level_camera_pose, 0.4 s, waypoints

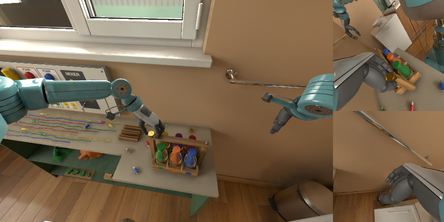R 392 349 289, 0 100 0, 74 0 67, 40, tips 15 20 124, 21 74 126, 4 74 125. L -66 441 325, -1 100 0, -96 -1 27, 29, tips 16 -25 124, 22 -68 125, 4 -70 126. Base. Camera 640, 0 69 73, 100 0 0
R598587322500600500574500567040t500500500i500500500m500500500 L484610331499600500404499527029t500500500i500500500m500500500 B500500500

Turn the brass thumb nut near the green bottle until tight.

Rt500499500 L484610331500600500405500469030
